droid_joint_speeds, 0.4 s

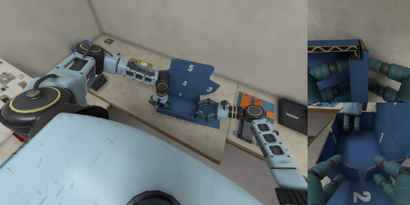R joints 26 40 -41 86 109 -70 3, 437 -90 63, -12 88 -47, 99 14 1, 49, tips 19 -34 131, 19 32 131, -19 34 131, -19 -33 131. L joints 70 42 -102 107 74 -72 -13, 373 134 -2, -12 -2 -99, -16 99 0, 16, tips 19 16 109, 19 -16 109, -19 -15 108, -19 16 110. Torso joints 721. Base. Head 29 63. Camera 107 28 601, 40 22 -89, 48 -88 0

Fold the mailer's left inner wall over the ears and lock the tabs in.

[0.12, -0.03, -0.12, 0.14, -0.22, 0.03, 0.25, 0.42, 0.000, -0.015, 0.002, 0.000, 0.016, 0.000, 0.000, 0.018, 0.000, 0.000, -0.015, -0.002, -0.01, -0.02, 0.00, -0.01, -0.01, -0.01, 0.07, 0.79, 0.000, 0.003, 0.000, 0.000, -0.003, 0.000, 0.000, -0.011, 0.000, 0.000, 0.004, 0.000, 0.000, 0.000, 0.000, 0.000, 0.00, 0.00]
